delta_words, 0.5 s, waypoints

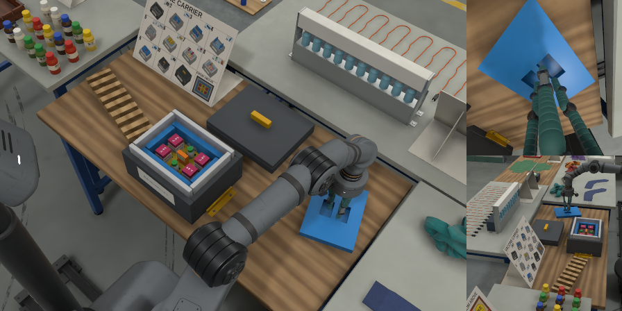R 343 1301 749, 0 100 0, 92 0 -38, 31. Base. Camera 1345, 1 81 59, 100 -2 0

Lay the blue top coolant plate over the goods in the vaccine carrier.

R right 3 down 22 away 1 ccw 1
